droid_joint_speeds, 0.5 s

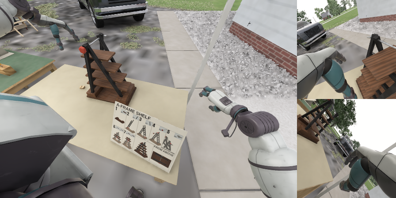R joints 42 36 -34 120 43 -43 -19, 676 -23 989, 56 25 -79, 35 80 49, 64, tips 21 16 153, 34 100 154, 9 100 154. L joints 93 101 -72 71 111 -59 -13, 499 905 1157, 6 -18 -98, -96 -29 -1, 119, tips 22 14 152, 30 -129 154, 5 -130 154. Torso joints 508. Base. Head 34 50. Camera 161 42 1474, 53 35 -77, 55 -83 0

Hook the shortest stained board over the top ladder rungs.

done
